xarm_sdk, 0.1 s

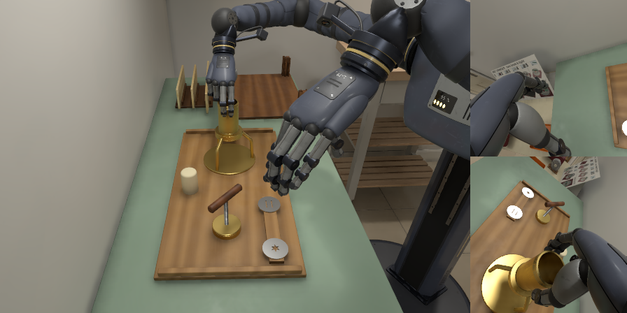R 475 -405 194, 0 -1 -100, 56 83 -1, 62, tips 15 8 124, 24 85 125, 6 85 125, -10 40 66, -22 39 59. L 608 57 341, 0 0 -100, -100 0 0, 96, tips 15 12 123, 21 -106 124, 4 -106 125, -13 -107 122, -28 -104 102. Base. Camera 881 333 622, -41 -71 -58, -86 51 -1
right.set_servo_cartesian([475.2, -404.9, 194.5, -179.6, 0.0, 145.8])
right.set_gripper_position(553)
right.move_thumb(15.1, 7.8, 124.4)
right.move_index(24.0, 85.2, 125.3)
right.move_middle(5.9, 85.2, 125.3)
right.move_ring(-10.1, 40.1, 66.1)
right.move_little(-21.7, 39.0, 59.3)
left.set_servo_cartesian([608.1, 56.5, 340.9, -180.0, 0.0, -90.0])
left.set_gripper_position(850)
left.move_thumb(15.1, 12.0, 123.1)
left.move_index(21.1, -105.7, 124.2)
left.move_middle(4.0, -106.2, 125.3)
left.move_ring(-12.5, -106.9, 121.5)
left.move_little(-28.1, -104.4, 102.2)
base.move(0.0, 0.0, 0.0)

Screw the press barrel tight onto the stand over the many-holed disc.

right.set_servo_cartesian([476.1, -404.3, 195.3, -179.6, 0.0, 163.3])
right.set_gripper_position(497)
right.move_thumb(15.1, 9.8, 124.4)
right.move_index(24.0, 84.2, 125.3)
right.move_middle(5.9, 84.3, 125.3)
right.move_ring(-10.1, 40.1, 65.6)
right.move_little(-21.5, 39.0, 59.3)
left.set_servo_cartesian([608.1, 56.7, 340.8, -180.0, 0.0, -90.0])
